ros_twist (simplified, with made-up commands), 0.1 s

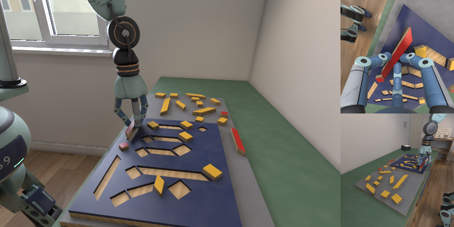R 366 178 61, 5 3 -100, 100 6 6, 16, tips 0 -22 147, 13 7 146, -10 6 146. Base. Camera 559 -284 324, -16 89 -43, 98 19 2

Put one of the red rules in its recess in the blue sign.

twist: {linear: {x: 0.000, y: 0.000, z: -0.005}, angular: {x: 0.00, y: 0.00, z: 0.00}}
gripper: {position: 0.000}
thumb: {thumb_x: 0.000, thumb_y: 0.000, thumb_z: 0.000}
index: {index_x: 0.000, index_y: 0.000, index_z: 0.000}
middle: {middle_x: 0.000, middle_y: 0.000, middle_z: 0.000}
cmd_vel: {linear: {x: 0.000, y: 0.000}, angular: {z: 0.00}}
